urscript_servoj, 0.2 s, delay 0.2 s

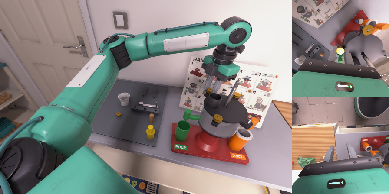R joints 120 60 -92 95 -72 111 -172, 545 -391 361, 0 0 -100, -50 87 0, 43. L joints 99 26 -81 90 98 -102 -146, 606 89 254, 0 0 -100, -52 -85 0, 24. Torso joints 544. Base. Head 36 40. Camera 124 49 565, 62 45 -64, 59 -81 0
servoj([2.0871, 1.0469, -1.6144, 1.6600, -1.2650, 1.9430, -2.9954]) # right
rq_move(156) # right
servoj([1.7215, 0.4575, -1.4190, 1.5733, 1.7047, -1.7872, -2.5540]) # left
rq_move(198) # left
set_torso([0.544])
set_base([0.000, 0.000, 0.0000])
set_head([0.6303, 0.6978])

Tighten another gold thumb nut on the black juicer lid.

servoj([1.7213, 0.4563, -1.4187, 1.5711, 1.7037, -1.7875, -2.6534]) # left
rq_move(218) # left
set_base([0.000, 0.000, -0.0002])
set_head([0.6287, 0.6985])
